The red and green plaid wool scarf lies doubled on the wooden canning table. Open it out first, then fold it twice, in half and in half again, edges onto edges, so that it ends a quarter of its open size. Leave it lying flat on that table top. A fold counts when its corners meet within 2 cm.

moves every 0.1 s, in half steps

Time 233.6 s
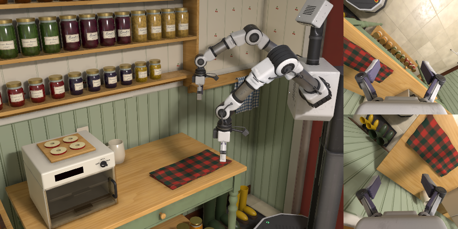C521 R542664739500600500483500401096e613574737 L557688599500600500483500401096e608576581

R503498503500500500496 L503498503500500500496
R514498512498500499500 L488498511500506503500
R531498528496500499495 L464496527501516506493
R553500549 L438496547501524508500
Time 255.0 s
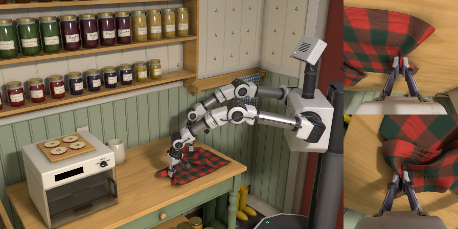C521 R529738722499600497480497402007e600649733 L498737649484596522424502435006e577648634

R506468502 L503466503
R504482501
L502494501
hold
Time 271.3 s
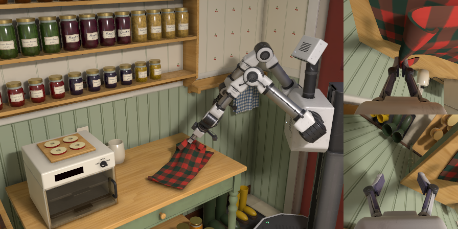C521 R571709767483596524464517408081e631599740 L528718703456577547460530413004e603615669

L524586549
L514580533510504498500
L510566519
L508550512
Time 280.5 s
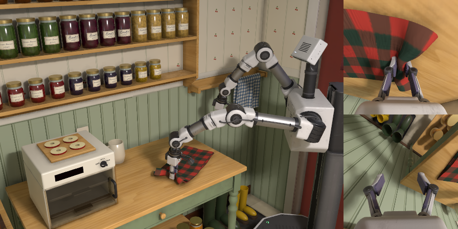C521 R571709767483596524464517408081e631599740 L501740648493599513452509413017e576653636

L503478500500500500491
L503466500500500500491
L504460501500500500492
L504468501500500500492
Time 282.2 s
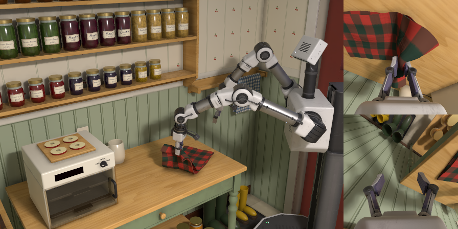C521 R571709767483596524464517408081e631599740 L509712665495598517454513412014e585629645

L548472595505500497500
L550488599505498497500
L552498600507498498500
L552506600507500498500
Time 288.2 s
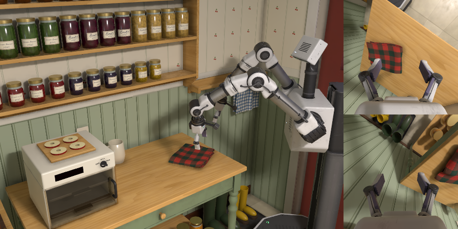C521 R571709767483596524464516408081e631599740 L537698655514596525458529414090e598609635

L495482397
L496486414493500502500
L498490446
L501496477
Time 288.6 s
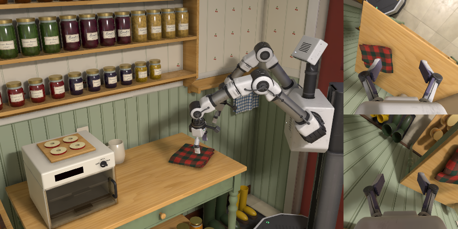C521 R571709767483596524464517408081e631599740 L536696641513596523457526413090e600608622

L501498498
hold
hold
hold
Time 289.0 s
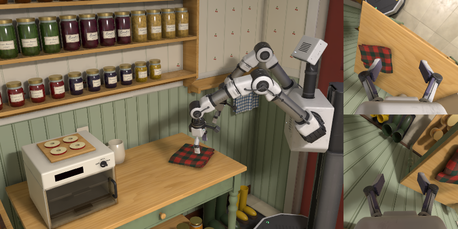C521 R571709767483596524464517408081e631599740 L536696641513597522457525413090e600608622

hold
hold
L503498503
hold
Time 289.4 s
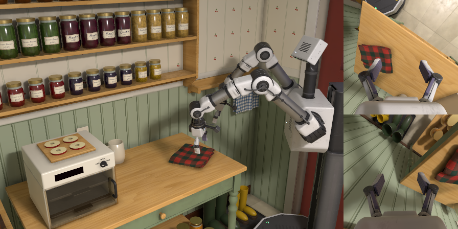C521 R571709767483596524464517408081e631599740 L536696641513597522457525413090e600608622

hold
hold
hold
hold
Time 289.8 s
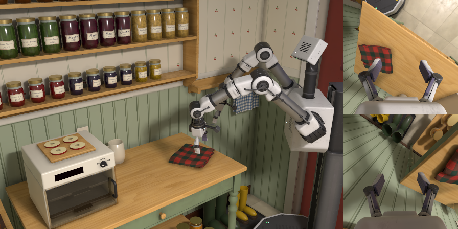C521 R571709767483596524464517408081e631599740 L536696641513597522457525413090e600608622

done
